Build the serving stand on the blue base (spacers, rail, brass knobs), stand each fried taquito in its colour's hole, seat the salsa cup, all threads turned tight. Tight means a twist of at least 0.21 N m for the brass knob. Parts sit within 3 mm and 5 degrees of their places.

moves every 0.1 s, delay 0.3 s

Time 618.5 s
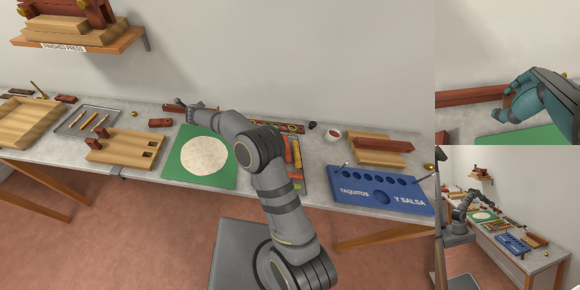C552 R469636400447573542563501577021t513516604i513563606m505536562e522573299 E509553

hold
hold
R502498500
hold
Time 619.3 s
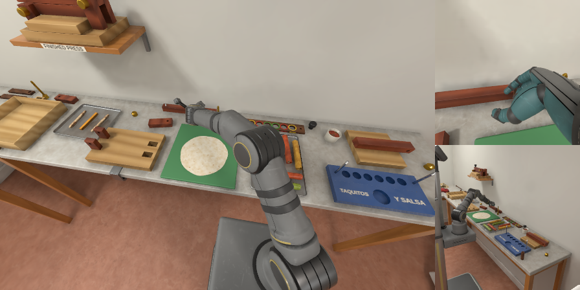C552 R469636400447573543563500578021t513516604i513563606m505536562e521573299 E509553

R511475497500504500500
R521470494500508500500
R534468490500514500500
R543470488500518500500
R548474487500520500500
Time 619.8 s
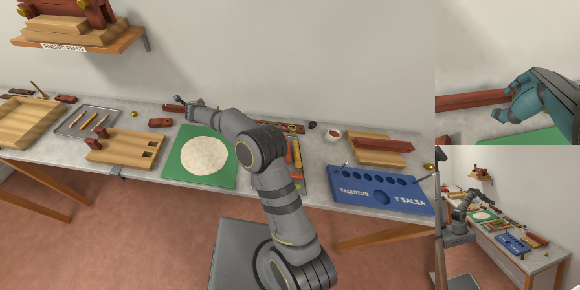C552 R470631400448573544564500577021t513516604i513563606m505536562e522571298 E509553

R550478487500520500500
R548484487500520500500
R543490488500518500500
R528495492500512500500
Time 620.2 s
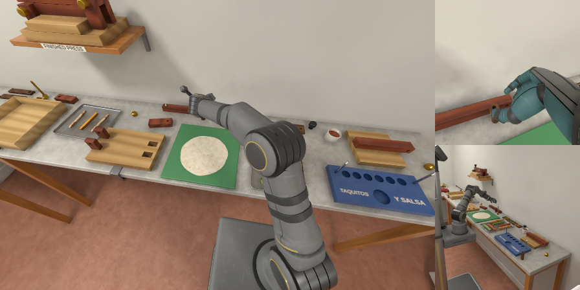C552 R484620396457573553578500563021t513516604i513563606m505536562e526562291 E509553

R514498497
hold
hold
hold
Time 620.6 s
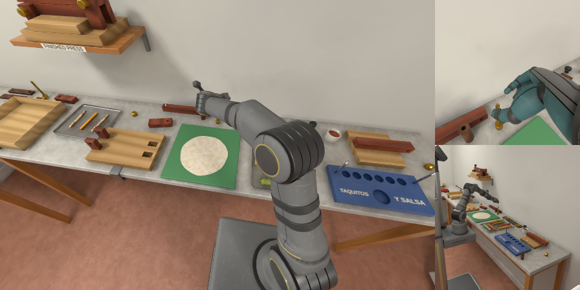C552 R499616392469573561590500545021t513516604i513563606m505536562e529557286 E509553

hold
hold
R501500500
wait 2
R501500500 B500503500
B498513500
B496526501
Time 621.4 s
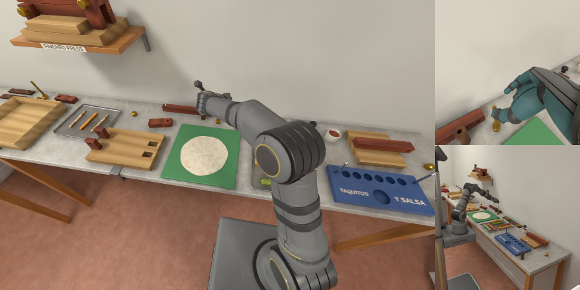C552 R500616392470573562590500543021t513516604i513563606m505536562e529557286 E509553

B494540501
B493551501
B492560501
B491564501
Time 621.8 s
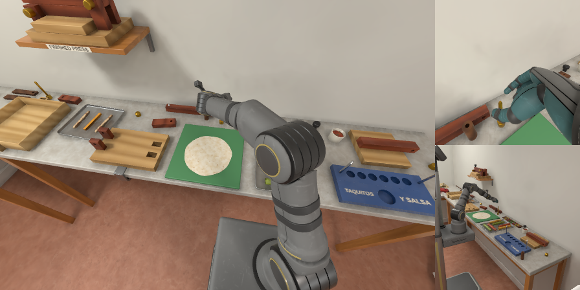C552 R500616392470573562590500544021t513516604i513563606m505536562e530557286 E509553

B490564501
B491560501
B492553501
B494544501
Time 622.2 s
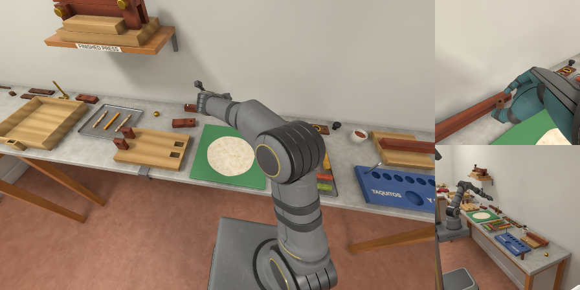C552 R500616392470573562590500544021t513516604i513563606m505536562e532557286 E509553

B496532501
B498518501
hold
hold
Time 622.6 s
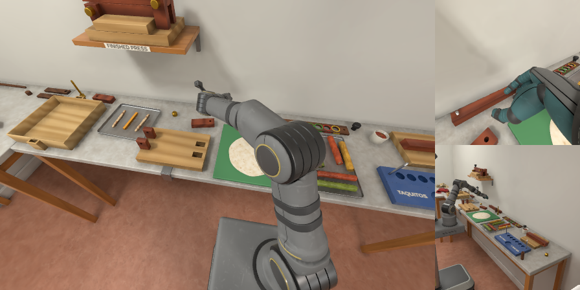C552 R501616392470573562590500543021t513516604i513563606m505536562e531557286 E509553

hold
hold
hold
hold
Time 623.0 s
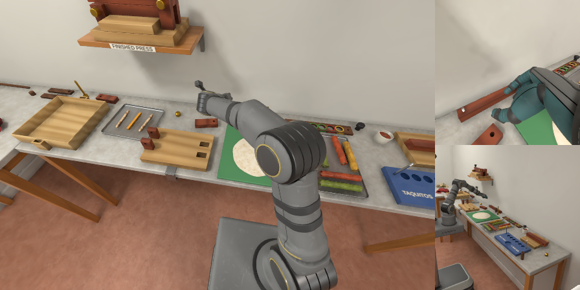C552 R500616392470573562590500543021t513516604i513563606m505536562e529557286 E509553

hold
R518508503500506500500
R536516506500513500500
R551524509500518500500
R555525510500520500500
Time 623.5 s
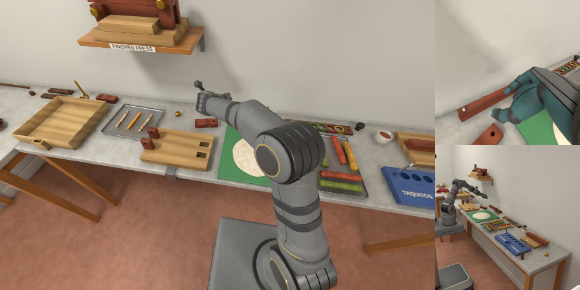C552 R500616392470573562590500543021t513516604i513563606m505536562e529557286 E509553

R556526510500521500500
R555526509500521500500
R548527508500518500500
R537527506500513500500
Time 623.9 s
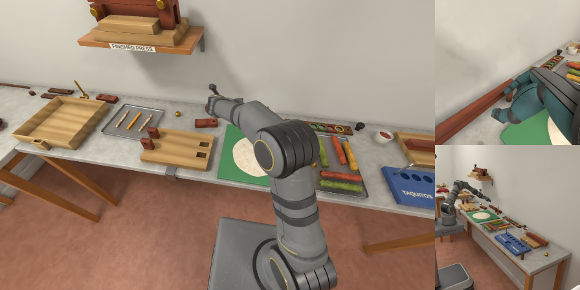C552 R518624396484573567597500523021t513516604i513563606m505536562e529560290 E509553

R522519504500508500500
hold
hold
hold
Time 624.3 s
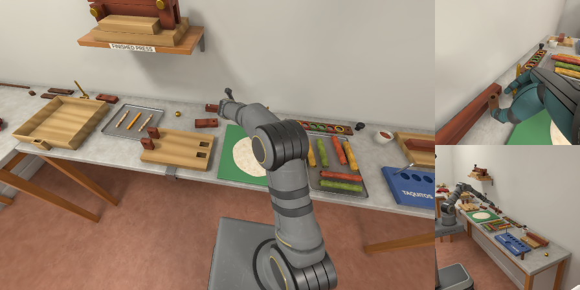C552 R534634399498573568600500502021t513516604i513563606m505536562e530566296 E509553

hold
R505504499
R509509500499499499500
R510516507
R506519514
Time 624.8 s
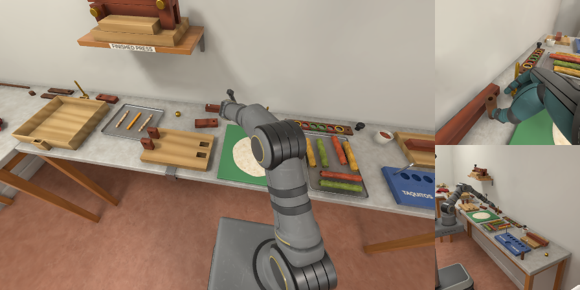C552 R535635399500573568600500500021t513516604i513563606m505536562e530567298 E509553

R502520518
R501517516
R501512512
R501507507
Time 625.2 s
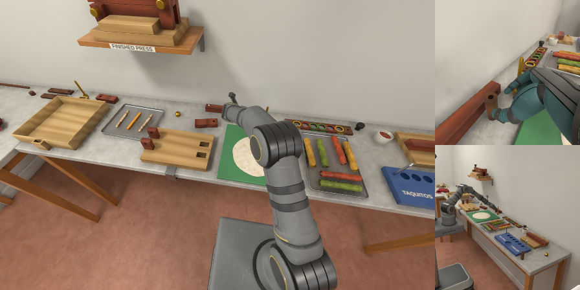C552 R538641402500574568600499501021t513516604i513563606m505536562e530570300 E509553

R501503503
hold
hold
Rt500503500i500497500
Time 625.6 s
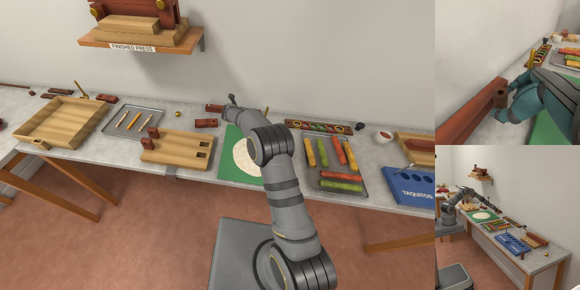C552 R538646406500574568600499501021t513516604i513563606m505536562e529577304 E509553

Rt500505500i500494500
Rt500505500
Rt500504500i500494500
Rt500504500i500494500
Ri500494500
Rt499500500i500498499
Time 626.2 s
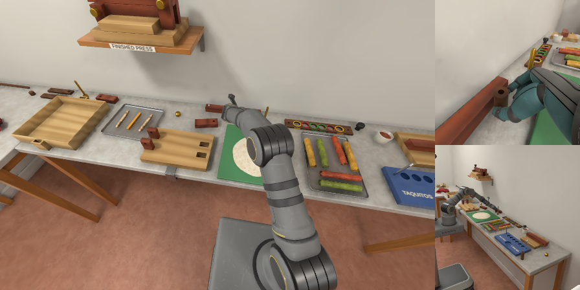C552 R538646406500573568600499501015t513520604i513559606m505536562e529577305 E509553

Rt500505499i501494498m500500499
Rt501511497i502489496m500500497
Rt501514496i502487496
Rm500500497
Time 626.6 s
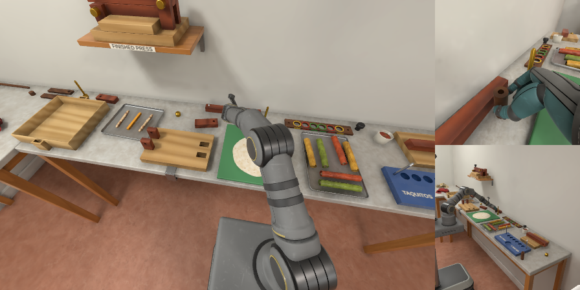C552 R538646406500573568600499501012t513521605i513555606m505536562e529577305 E509553

Rt501513496m500500497
hold
Rm500500497
Rt501508498i501491497
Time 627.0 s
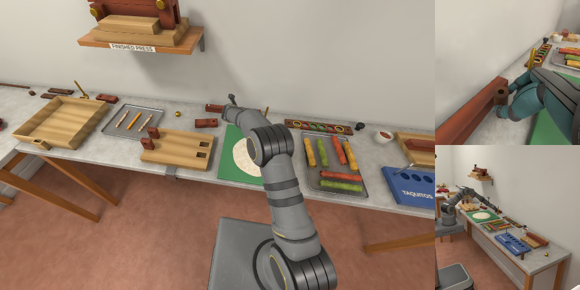C552 R538646406500573568600499501009t513523604i513554605m505536560e529577305 E509553

Rt501504500i500494499m500500497
E498500
Rt501505499m500501499 E482498
E455494
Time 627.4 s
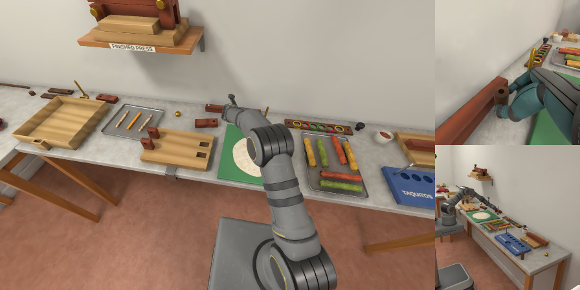C552 R538646406500573568600499501009t513523604i513554605m505537556e529577305 E509553

E431490
E425490
E443492
hold
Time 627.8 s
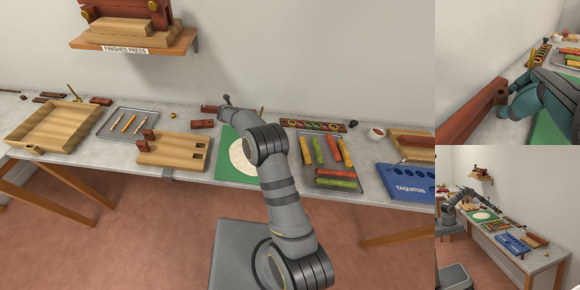C552 R527646408496573568600499507011t513522604i513554606m505537554e525577306 E506552

hold
hold
hold
hold
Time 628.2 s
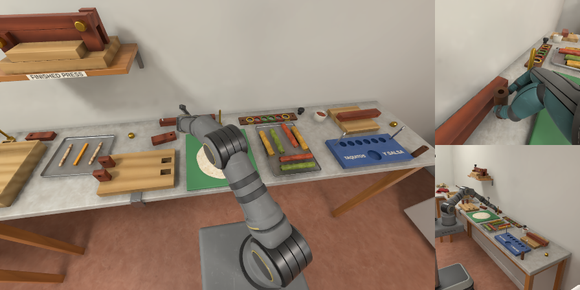C550 R480647408478573564595499533011t513522604i513554606m505537554e503578309 E491550

hold
R501493500
R501485500
R504472500500501500500
R509461498500502500500
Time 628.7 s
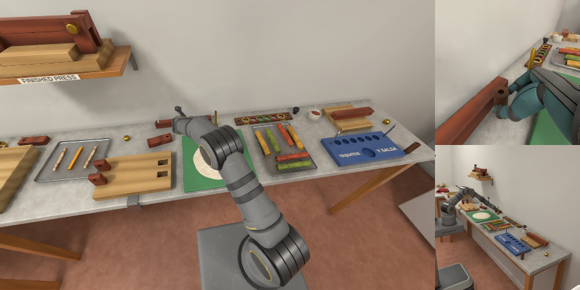C550 R477647408477573564594499534011t513522604i513554606m505537554e502578309 E490550

R516450497500503500500
R521445495500505500500
R527443494500506501500e520474486
R532447492500508500500e521476486
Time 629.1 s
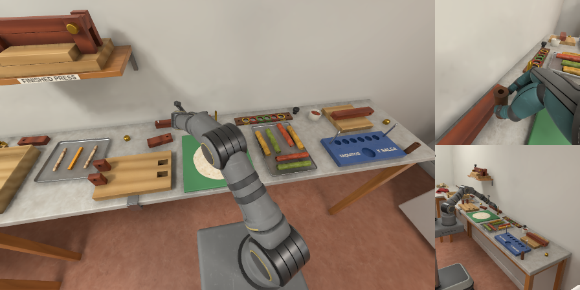C550 R478639408478573564594499533011t513522604i513554606m505537554e504574307 E490550

R542458490500510500500
R550471488500512500500
R559486487500514500500t500507498
R562495487500514500500
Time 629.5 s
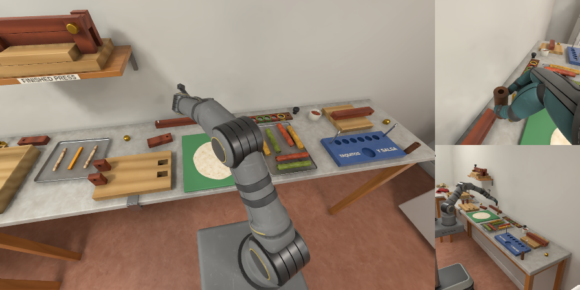C550 R487619406482573566596500526011t513522604i513554606m505537554e511564302 E490550

R563501486500515500500i501493498
R563502486500515500500m500500499
R563502486499515500500t501507499i501492498
R563503486499515500500
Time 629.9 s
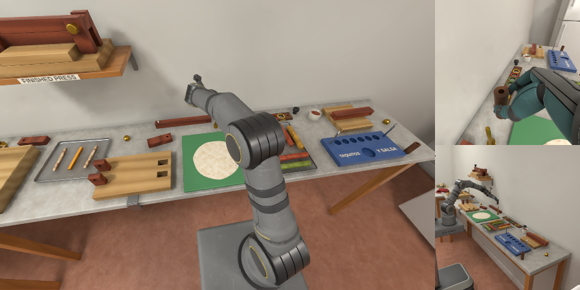C550 R507611401493573568599500511010t513523604i513554606m505537554e517558297 E490550

R563503486499515500500t501505499i501494498
R563503486500515500500m500500501
R563503486500515500500t501506499
R563502486500515500500i501495499
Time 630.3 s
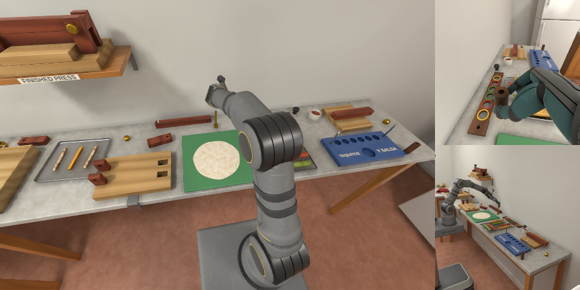C550 R529612396505573568600500493010t513523604i513554606m505537553e522554294 E490550

R563502486500515499500
R563502486500515499500
R562503486500514500500
R563503486500514500500
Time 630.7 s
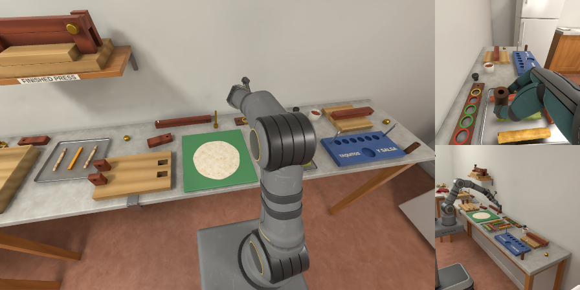C550 R553613391517573566597500474011t513522604i513554605m505537554e526553293 E490550

R563502487500515500500
R562502487500515500500
R562503487500515500500
R563503486500514500500
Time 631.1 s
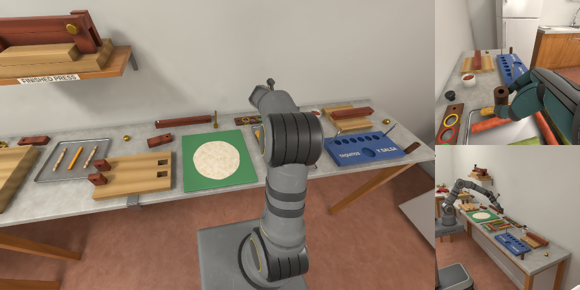C550 R576614386529573562590500457011t513523604i513555606m505537554e530554294 E490550

R563502487500514500500e521512516
R563502486500515500500
R561502487500515500500
R558503488500514499500
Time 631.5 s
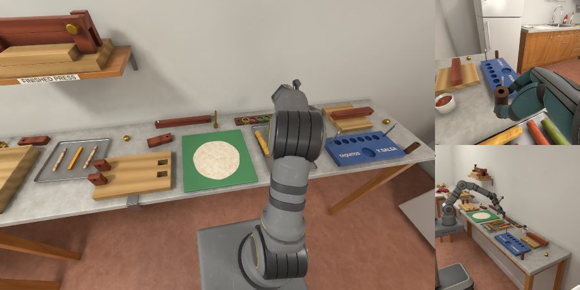C550 R599616381540573555581500441011t513523604i513555606m505537554e535557299 E490550

R546502490500510499500i501493498
R532501493500507499500t501507498i501491497
R516500496t501508498m500500499
R506500499500502500500
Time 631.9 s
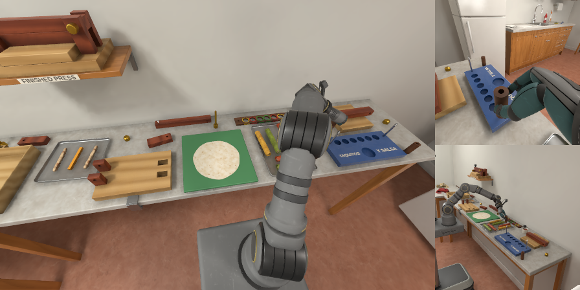C550 R621616376549573547569500428011t513523604i513555606m505537554e543562306 E490550

Rt501506499i500495499
hold
Ri501495499m500500501
Rt501505499
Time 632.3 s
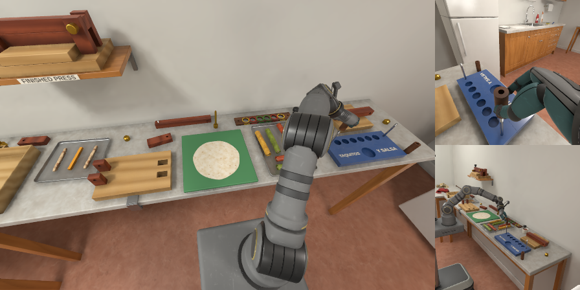C550 R630617374552573543564500423010t513523604i513554605m505537554e547566308 E490550

R500499500
hold
R499499500
R499499500
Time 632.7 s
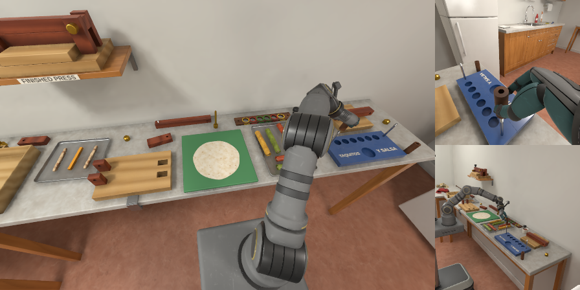C550 R630617374553573543564500423010t513523604i513555605m505537554e547566308 E490550

hold
hold
hold
R499503501
R498506502
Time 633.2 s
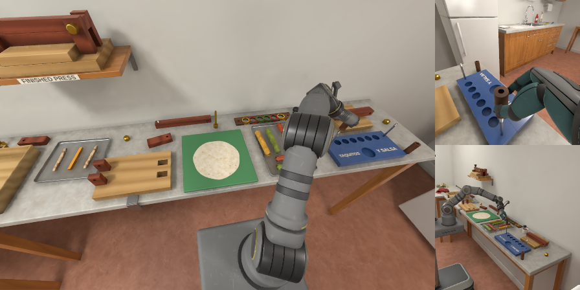C550 R630617374553573543564500423011t513523604i513555605m505537554e547566308 E490550

R498508502
R499508501
R500508500
R500506500
hold
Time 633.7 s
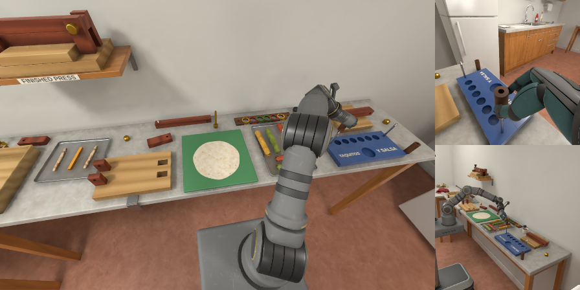C550 R629619375553573543564500423011t513523604i513555605m505537554e547566309 E490550

R500501500
hold
hold
hold
